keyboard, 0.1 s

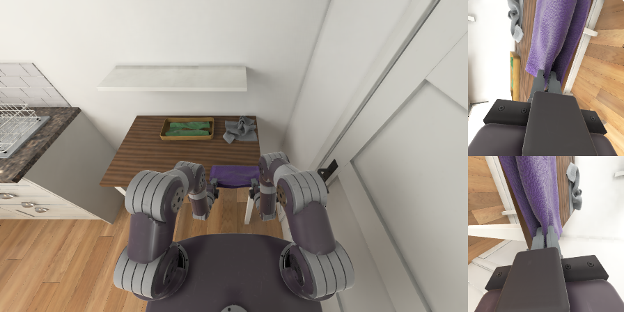R 108 823 461, -16 41 90, 0 -91 42, 9. L -105 822 459, 16 43 89, -1 90 -44, 12. Base. Head 0 52. Camera 845, 0 79 61, 100 0 0

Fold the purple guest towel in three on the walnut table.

R> r1 s2 x1 L> s1 x3
